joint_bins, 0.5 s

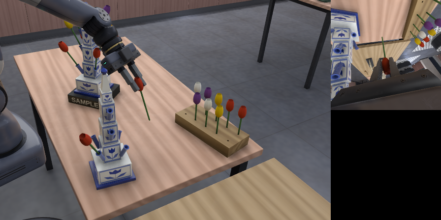R joints 12 18 106 -54 50 108, 432 -219 264, 16 -67 -73, 99 12 10, 21. Torso joints 527. Base. Camera -129 -887 759, 59 58 -56, 72 -70 3

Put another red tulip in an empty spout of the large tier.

65 84 175 122 191 206 47 128 128 128 128
